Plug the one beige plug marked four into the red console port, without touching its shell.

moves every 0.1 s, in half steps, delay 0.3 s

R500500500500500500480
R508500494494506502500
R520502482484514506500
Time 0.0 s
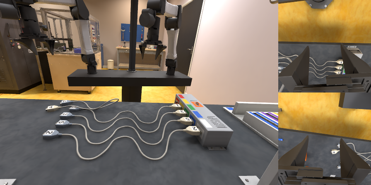C522 R372521426499600500599501516075 L515520437501600498599500516075

R530510472476526510500
R536520462470536516500
R537526450466546520500
R537534440462552520500
R535538432460556520500
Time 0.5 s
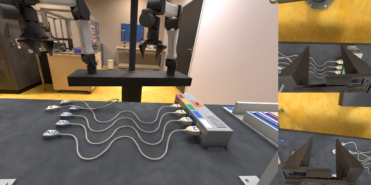C522 R375523425498600497599503511055 L515520437501600497599500516075

R531538428460560520500
R531534424458562523500
R531530424456564523500
R533530426454564523500
R533530428454564521500
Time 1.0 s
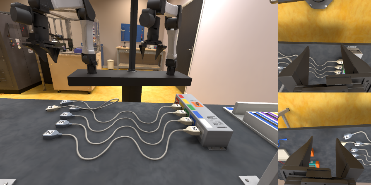C522 R384530417488598483599510486055 L515520437501600497599500516075

R531540430458564521500
R527556430466566518500
R527562432468566518500
R527564434468566518500
R531564440466566520500
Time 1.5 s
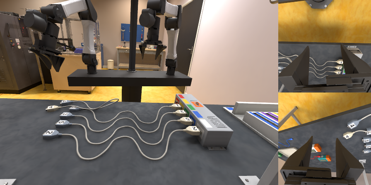C522 R392538407472592472589514457055 L515520437501600497599500516075

R533554444462564522500
R533540436458564523500
R531530426454562521500
R527536416454558519500
R521546404458552517500
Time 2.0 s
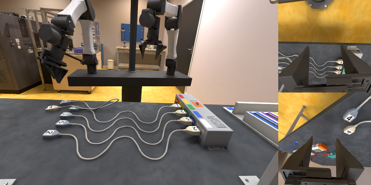C522 R401548397455584470571513431055 L515520437501600497599500516075

R511550396464540512500
R503548396470528506500
R497536418478516502500
hold
R496504460
